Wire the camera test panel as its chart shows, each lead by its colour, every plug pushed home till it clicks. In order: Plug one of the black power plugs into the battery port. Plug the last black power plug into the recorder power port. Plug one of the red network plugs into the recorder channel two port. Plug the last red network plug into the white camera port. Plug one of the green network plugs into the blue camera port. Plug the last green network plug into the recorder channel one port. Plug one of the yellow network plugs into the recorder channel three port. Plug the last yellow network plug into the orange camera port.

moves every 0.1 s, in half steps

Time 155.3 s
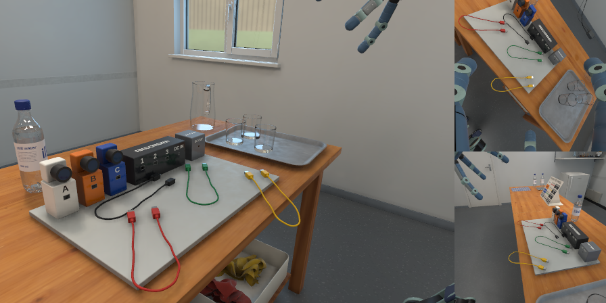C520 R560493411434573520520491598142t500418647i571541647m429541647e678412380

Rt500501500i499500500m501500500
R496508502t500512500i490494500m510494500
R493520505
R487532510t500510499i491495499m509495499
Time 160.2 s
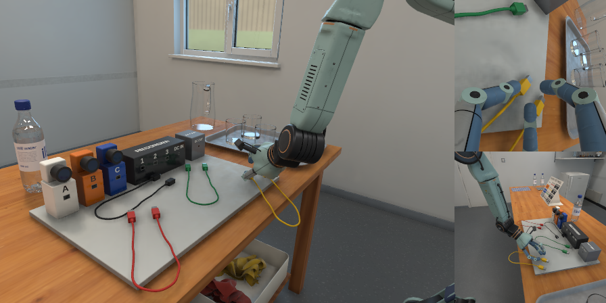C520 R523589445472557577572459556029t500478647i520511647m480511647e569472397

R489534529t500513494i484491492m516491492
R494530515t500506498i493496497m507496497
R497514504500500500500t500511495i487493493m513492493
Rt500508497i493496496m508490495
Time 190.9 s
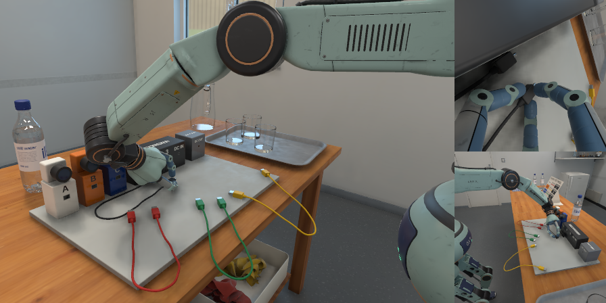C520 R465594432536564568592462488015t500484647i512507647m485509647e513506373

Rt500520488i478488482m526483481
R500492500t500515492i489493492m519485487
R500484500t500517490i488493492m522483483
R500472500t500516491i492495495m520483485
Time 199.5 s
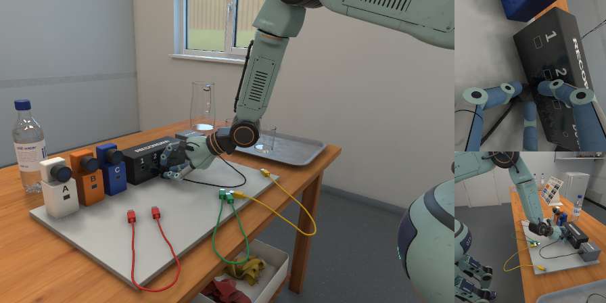C520 R463591443419555521494458591023t500480646i517510646m483510646e537477408

R496516500t500505498i494497497m506497497
Rt500508497i490494495m510494495
Rt500510496i488493494m512493494
R500500500t500511495i488493494m513492493
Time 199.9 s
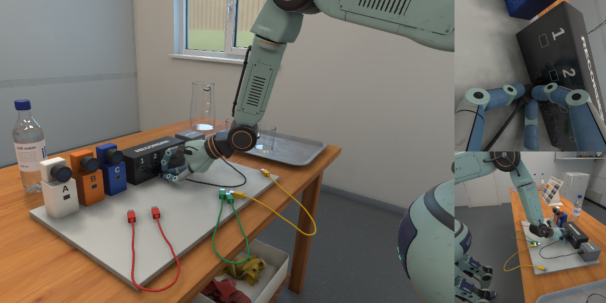C520 R463593443419555521494458591010t500483645i508504641m489509644e537479408

Rt500518489i484491488m520485485
Rt500523486i482490485m523481480
R504498500t500520488i486492489m520482483
R508496499t500514493i493496496m514485489
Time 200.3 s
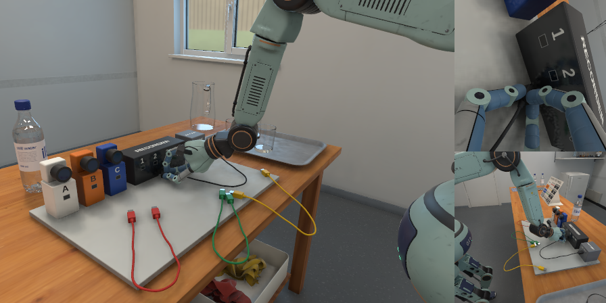C520 R463593443419555521495458591004t500485644i503501638m491509643e537479408

R510492497m514484488
R512486497i494497496
R510474497
R506466499
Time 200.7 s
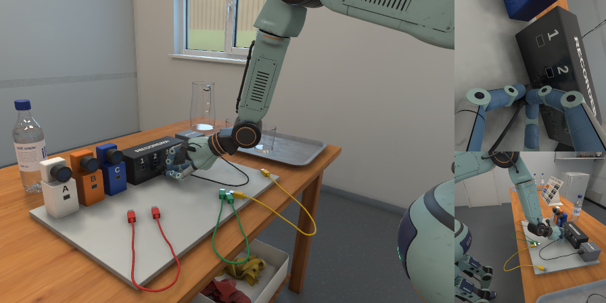C520 R465591443419555521495458591005t500484644i503501639m490509644e538475408

R504478500
R500492500t500515492m514483488
hold
hold
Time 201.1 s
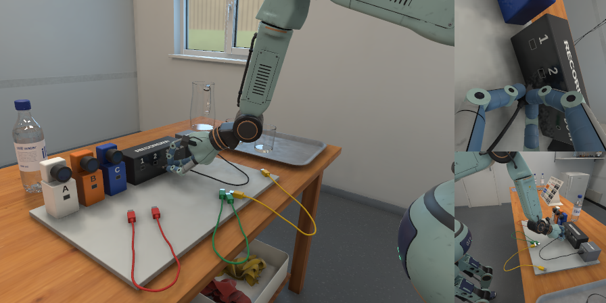C520 R466587443419555521495458591005t500484644i502501639m490508644e539472407

R513480505498510502500m514482488
R528464513495520507500
R545466521495526511500
R556482531495530513500i494498497m514481487
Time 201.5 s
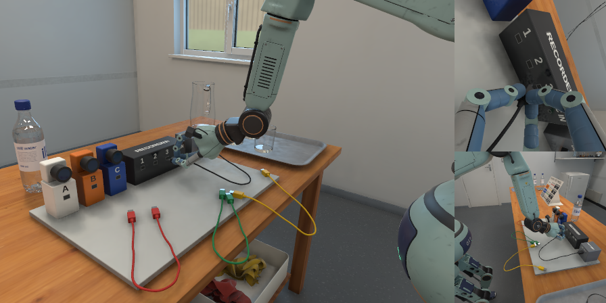C520 R471581445420552529508461592005t500484645i502501638m489508644e541467407

R553500542497532512500t500517491i493498496m515480486
R538512548497532512500t500519488i490496493m518479482
R510520545497526510500t500522486i488495491m521478479
R486520536499520508500t500523485i487495490m523477477
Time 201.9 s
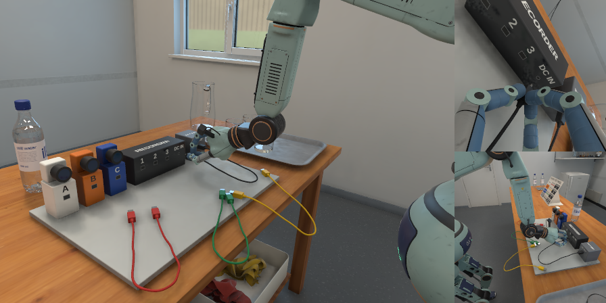C520 R479583456423546545531465588004t500485644i501501638m489507644e542471410

R484514518500512504500i488495491
hold
Rt500521488i491496494m521478480
Rt500515492i498500499m514480486
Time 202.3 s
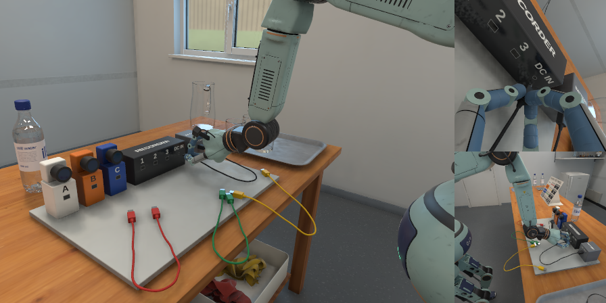C520 R477585458425545549536465587004t500485644i501501638m489507644e540474410

R498498500t500516491
R490494503502498502500
R484492504504496502500i498501499
R487496506m515479485
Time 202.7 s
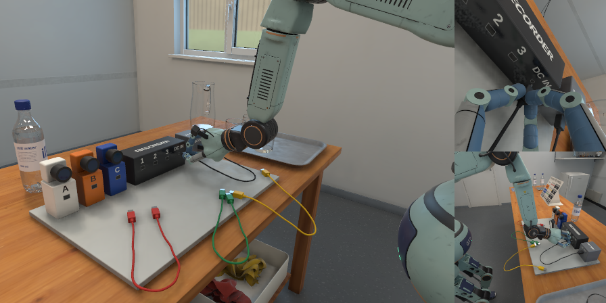C520 R476584458424543549536465587004t500485644i501501638m488507644e540474409

R493502507502498500500
R497506506500498500500t500518490i497499499m516478484
R497506506t500519489m517478483
R495502505i497499498m518478482
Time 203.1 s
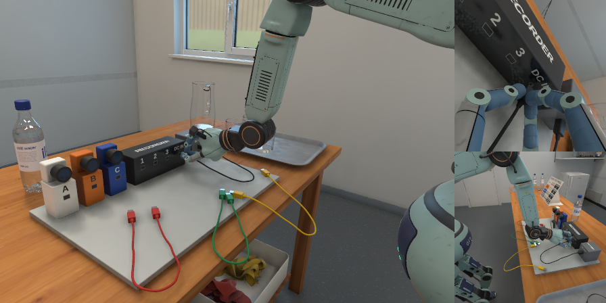C520 R474584460424543548534464587004t500485644i501501638m488507644e540475410

R494500503t499520488i496499497m518477481
R493500505t499521487i495497496m520477479
R491500505t499524485i492496494m523475476
R487500508t499524484m524475475
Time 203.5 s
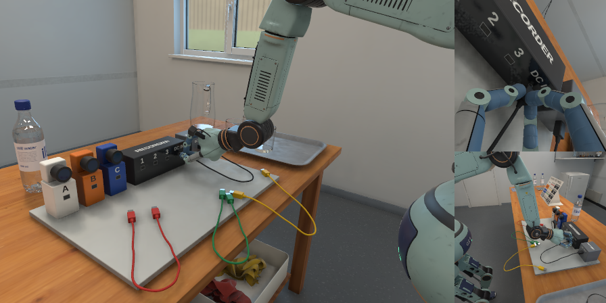C520 R473584461424543548534464587004t500485644i501501638m488507644e540475410

R483502510t499524484m524475476
R483502510t499523486i493496495m523476477
R481502510
hold
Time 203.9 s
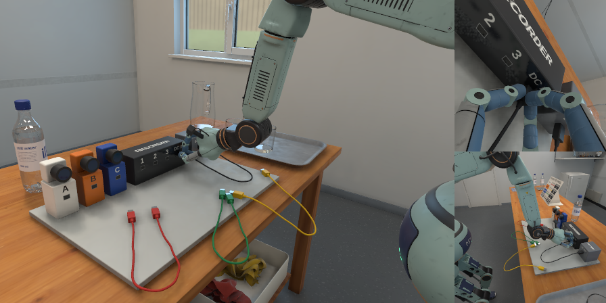C520 R472584462424544548534464587004t500485644i500501638m488507644e539476410

hold
R494502503t500516491i490493492m521487485
R500500500t500506497i496498497m508495496
Rt500499500i501500500m499500500
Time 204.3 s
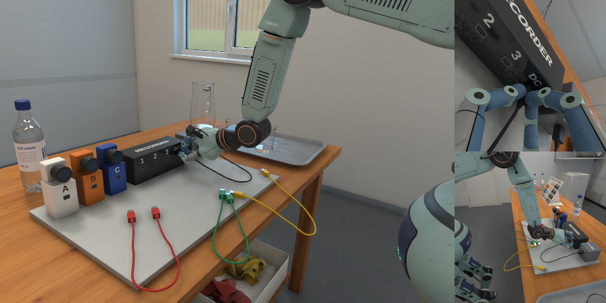C520 R472584461424543548534464587005t500485644i500502638m489508644e539476410

Rt500498500i501501500m498500500
Rt500499500
Ri501501500
R500500500
Rm501498500
R504498498t500499500i502501501m499499500
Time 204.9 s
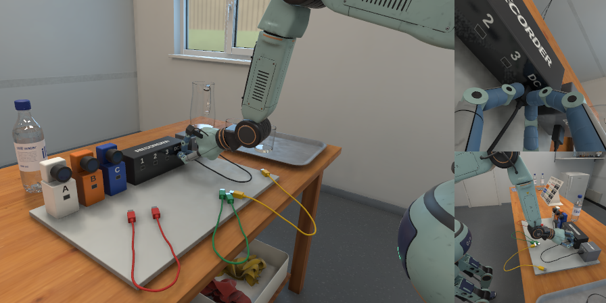C520 R472584462424543548534464587009t500482644i502502638m486509644e539476410

R518482484500502500500i502501500
R534464466500504498500t500500499
R530460434500510496500t500501499m500499499
R519468407499518494500t500499501i509504505m498501501
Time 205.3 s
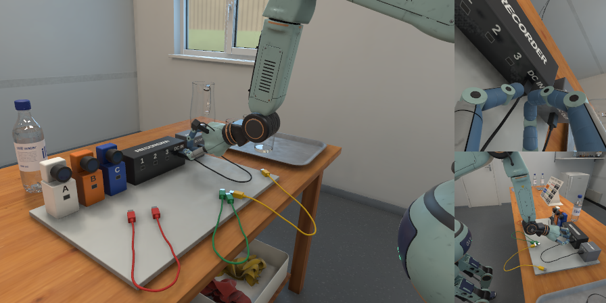C520 R477578454426544551537464586010t500482644i503503638m485508644e540467406

R505480393499522492500t500497502i512506507m496502502
R497490390499524492500t500496502i513506507m496503502
R493494390499524492500i509505504m497502501
R488498389499526490500t500498501m498501501
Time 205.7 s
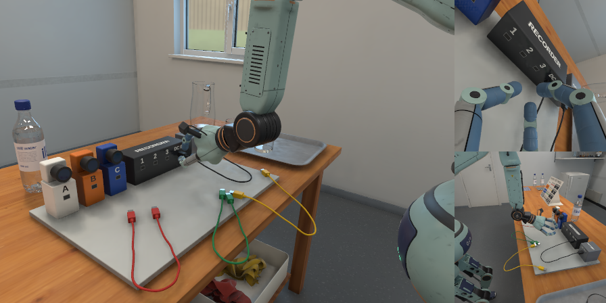C520 R478575431438549561549463579025t500479646i516510645m482511646e530460387

R485502389499526490500i503502502
R482506387499526492500i502501501
R481508390497526492500
R481512390497526492500
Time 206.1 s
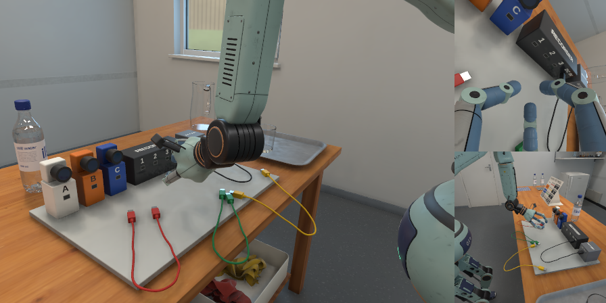C520 R475576410451552570559461571029t500478646i519511647m481511647e522459364

R479520392497524492500
R478530398497522492500
R479540430497516494500
R485544463498512496500
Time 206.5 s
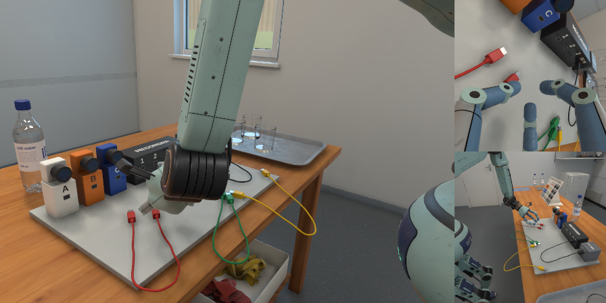C520 R471583387467556576568459560029t500477646i520511647m480511647e517465347

R492528487
R496508497498502500500
R500500500
hold
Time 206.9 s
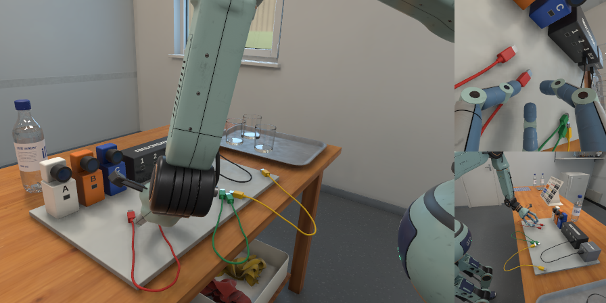C520 R470586385470558576570459558029t500477646i520511647m480511647e516469345

R498502502
R492506515
R485510528
R484516530
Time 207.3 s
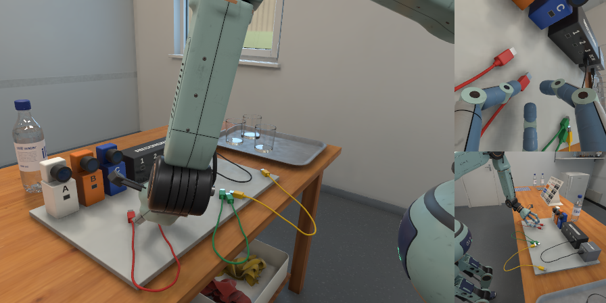C520 R468588388470558576570459558029t500477646i520511647m480511647e515470347

R483522528
R488526520t500507497i491495496m509495496
R495526509t500503500i498499500m502499500
R500518502t500509497i489493495m512493495
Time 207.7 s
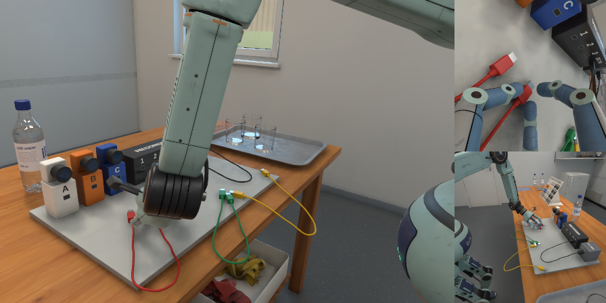C520 R466593392470558576570459558019t500482645i515509645m485509645e513476350

Rt500497501i503501501m498501501
Rt500504498i494496497m506496497
Rt500511495i488493494m513491493
Rt500520489i477487484m524486483
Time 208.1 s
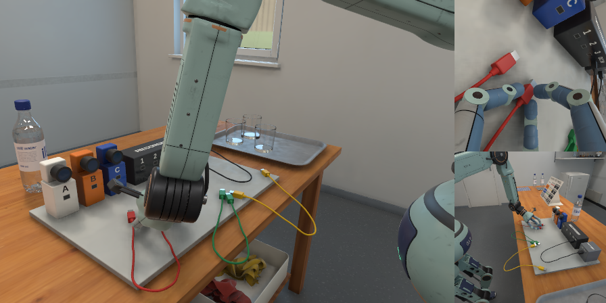C520 R466594392470558576570459558011t500483645i509505642m489508644e513476350

R500498500t500523487i477487482m526483479
R500492500t500524486i482490486m525480478
R500484500t500518491i490495494m519483485
R500472500t500515492i494497497m517484487
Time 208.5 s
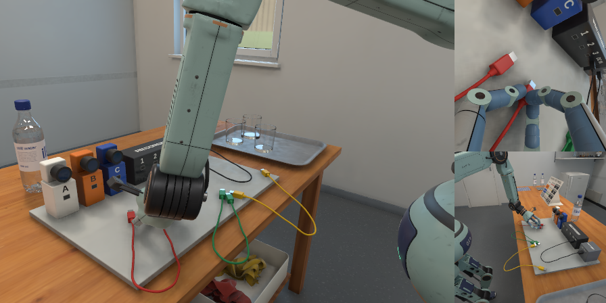C520 R466592392470558576570459559004t500486644i502501638m490509644e513475350

R500466500m517483486
R500476500i493496496m517482486
hold
hold
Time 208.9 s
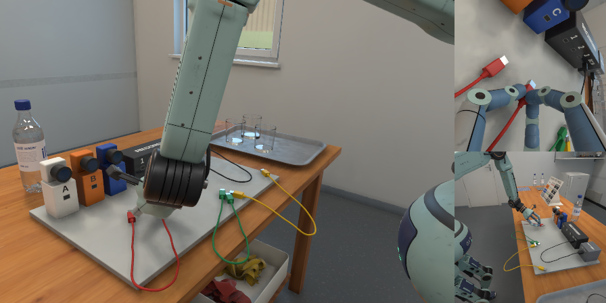C520 R466587392470558576570459559004t500485644i502501639m490509644e515470350

hold
R504482518502492502500i494497496m517481485
R509466539502484504500
R514468563503478506500
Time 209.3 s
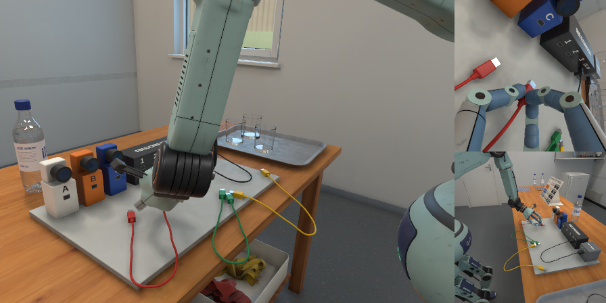C520 R466583396465556575567459562004t500485645i502501639m490509644e517467354

R515480577505476505500
R514490583505474505500t500517490i493497495m518479483
R514496581503472508500t500516491i494498497m516480485
R512502579503472508500t500519489i491497495m519478482
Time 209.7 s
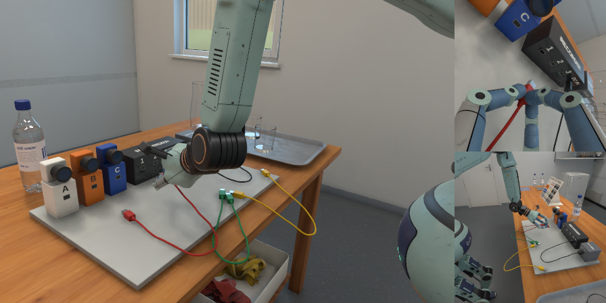C520 R469581413449552568556460573004t500485645i501501639m489508644e521464369

R506504584503470508500t500518490i493498496m518479483
R498510585503470508500t500520488i491496494m521477480
R490514584503472508500t500523486i488495491m524476476
R478516567503478508500t500524485m525475475
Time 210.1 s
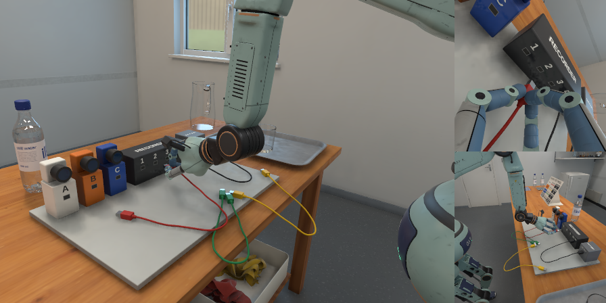C520 R468582431433547557542461582003t500485645i501500639m489508644e527468388

R474516548501484506500
R483510524
R495502507500496502500
Rt499522486i491497494m523476477
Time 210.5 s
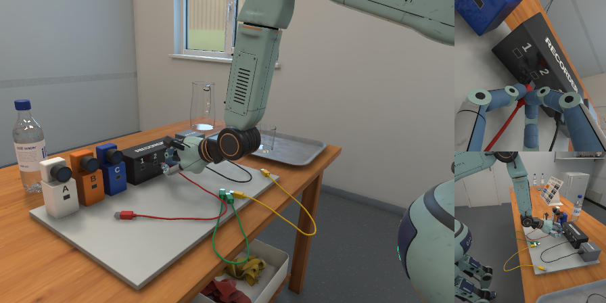C520 R465584437428545552537461585003t500485644i501500639m489508644e528472394

R500500500t499517490i497501499m517478483
R498500500t499517490
R488498503502496498500t499517490i498501499
R479496507503492496500t499518490
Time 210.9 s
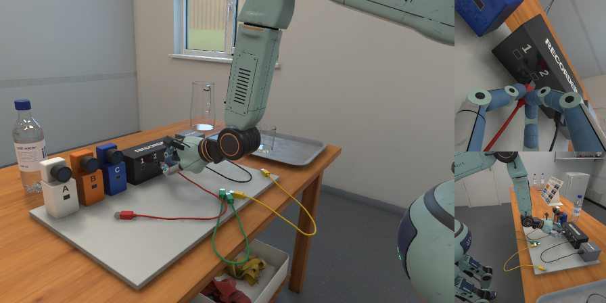C520 R464584438427545551535461585004t500485645i501501639m489508644e528472395

R483500508
R493504507
R495504507t499519489m518477482
R493502507
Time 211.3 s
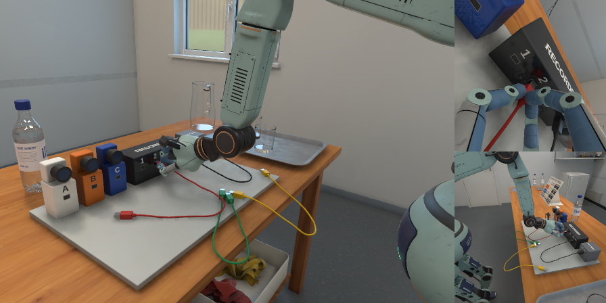C520 R461584439426545550533459585004t500485645i501501639m489508644e528473395

R489502507t499520488i496500499m519476480
R487500508t499521487i495499498m521475478
R483502510t499524485i492497496m524474475
R483502510t499526483i491496494m526473472
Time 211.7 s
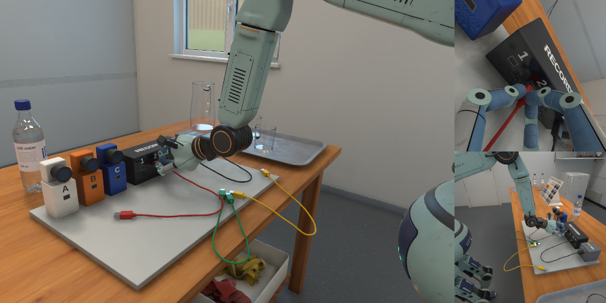C520 R460584440427546550533459585004t500485644i501501638m489508644e528474395

R481502512t499526483m525474474
R479504513t499524485i492496495m524474475
R481504512t500523486i485490486m528482477
hold
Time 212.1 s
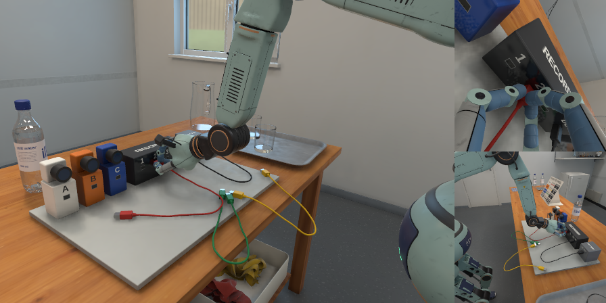C520 R458584441427546550533459585004t500485644i501501638m489508644e528474395

hold
R494502503t500512494i492495494m515490491
R500502500t500499500i500499500m500499500
Rt500498500i502501500m498500500
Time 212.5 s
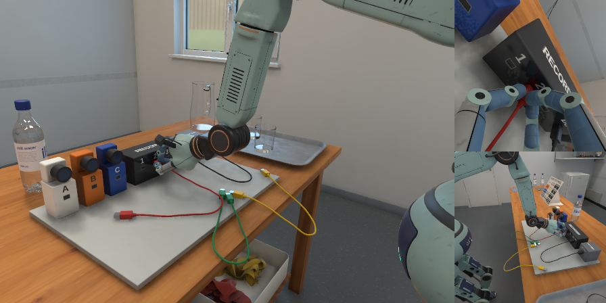C520 R459584441426546550533459585005t500485644i501502639m489509645e528474395

R498500500t500498500i502501500m498500500
hold
hold
hold
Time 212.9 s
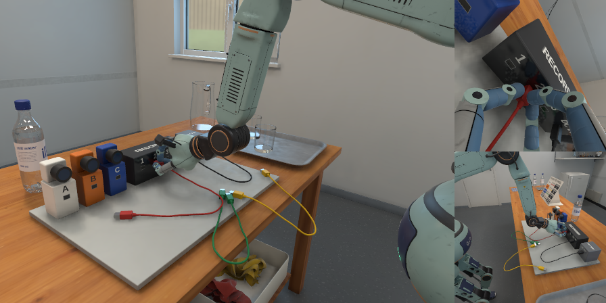C520 R458584441426546550533459585009t500483644i503502639m487510645e528474395

R519482488500498500500t500498500i502501500m498499500
R535464470500494498500t500497500
R538460447500482498500t500499500
R532468430500470496500t500499501i509505505m497501501
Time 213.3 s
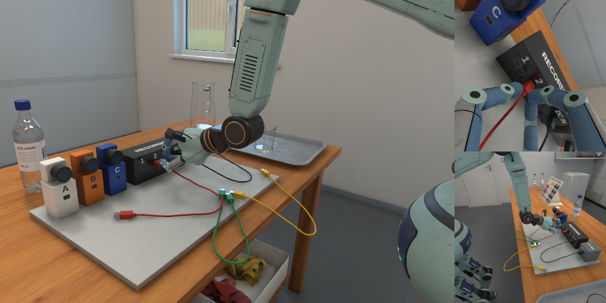C520 R465578432423547543524459588012t500481645i504503639m485510645e531466394

R519478423499466494500t500498501i512506506m496502501
R509490422499464494500t500497501i512506506m496502501
R501498421497462494500t500497501i508504504m497501501
R497502422497462494500i505503502
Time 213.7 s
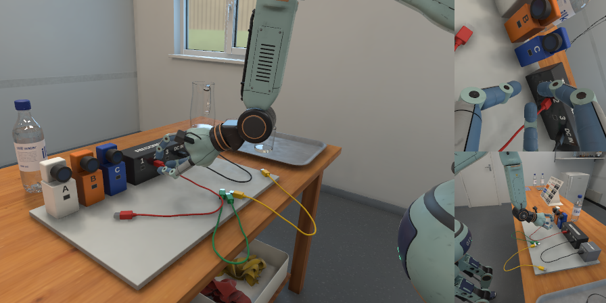C520 R466576417417550524502459591026t500478646i516510645m482511646e534460393

R495508424499464494500t500499501i503502501
R491514425501464492500
R485524425501462494500
R481534430501464494500m499500500
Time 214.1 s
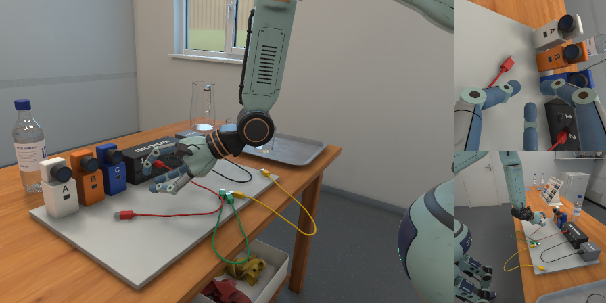C520 R464579400416554503476458588029t500477647i519511646m481511646e532460391

R480542450499470494500
R480540472500478496500
R488526487
R498508496500496500500
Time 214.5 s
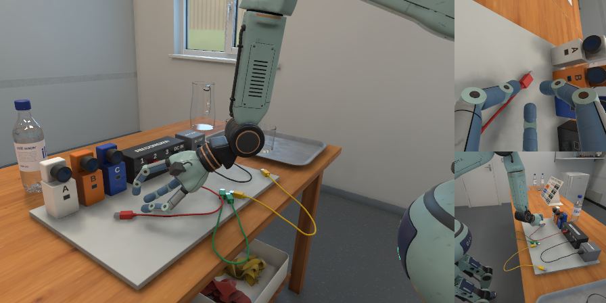C520 R461586392418557489461459582029t500477647i519511646m480511646e529467391

hold
hold
R482506500
R466510498
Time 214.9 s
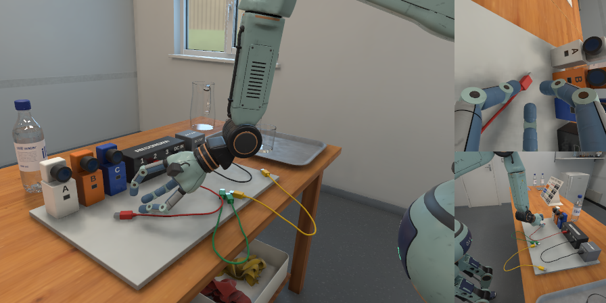C520 R459587392418556489460459582029t500477647i519511646m480511646e528467391

R461516497
R464520498500498500500t500501500
R476526499t500508497i492495496m509495496
R488528499t500503500i498499500m503499500
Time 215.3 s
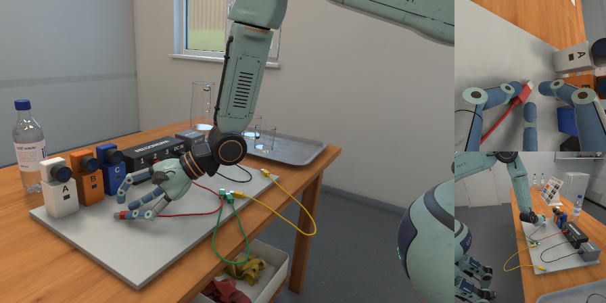C520 R452592391418557488459459582021t500481645i516509645m484509645e525473389

R496518498t500509496i489493495m512493495
R498506500t500516492i481489488m519489488
Ri482489489m518489489
Rt500515492i488493492m515487489
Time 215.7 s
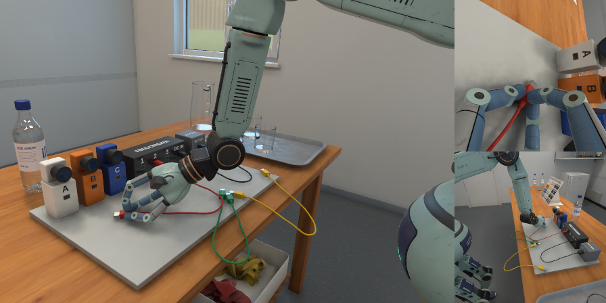C520 R451594391418556488460459582006t500485644i504502638m490510643e524475389

Rt500521488i486492490m521482482
Rt500516492i492496496m516484488
R502492500t500514493i494497497m514485489
R502484500m514484489
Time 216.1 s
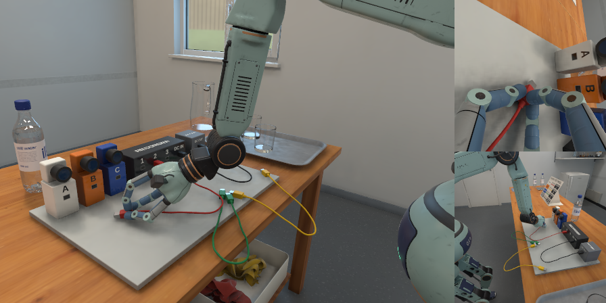C520 R452592391418556488460459582005t500486644i503502638m489509644e524475389

R500472500t500514492m515484488
R498466500
R498476500m514483488
hold
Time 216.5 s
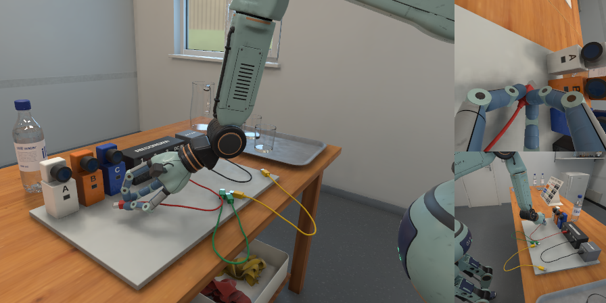C520 R451587391418556488460459582005t500485644i502501638m489509644e526469388

hold
R498486496500510500500
R493472491498520502500
R484470482498526504500m514482488
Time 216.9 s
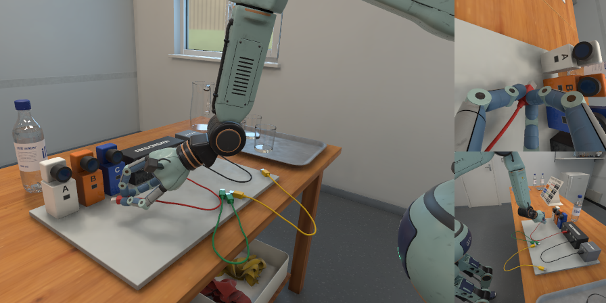C520 R451584391417556493466459585005t500485644i502501638m489509644e526467386

R475478477498532504500
R469486474498534504500t500516491i493497496m515481487
R469494474498534504500t500519489i491496493m518479483
R467498476498534504500t500520488i490495493m520478482
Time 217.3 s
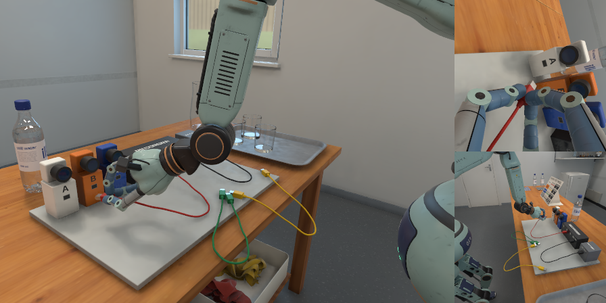C520 R445581386416553512488460591004t500485644i501501638m488508644e522465374

R465502478498534504500t500523485i488494490m523477478
R462506483498536504500i489494492
R460508489500536504500
R459512495501534506500
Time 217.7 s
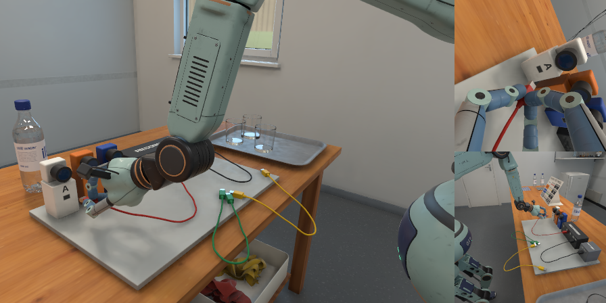C520 R436582383421551535516462591004t500485644i500501637m488508644e517469362

R460514503501532506500
R465514508500528504500i491495492m524477477
R475510509500520502500
R485506506500510502500
